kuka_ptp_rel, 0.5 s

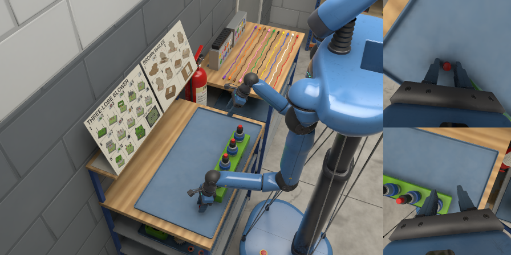R joints -2 -4 127 11 -100 159, 464 -162 228, 38 19 -90, 46 -89 0, 47. L joints 15 -8 95 -5 -74 -161, 420 325 21, 20 14 -97, 55 -84 0, 37. Torso joints 809. Base. Camera 41 1214 1557, 30 -63 -71, -91 -41 -2

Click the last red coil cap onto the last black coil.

L: PTP_REL {A1 -0.10, A2 0.08, A3 -0.14, A4 -0.15, A5 0.00, A6 0.62}
L: GRIP(0.0)
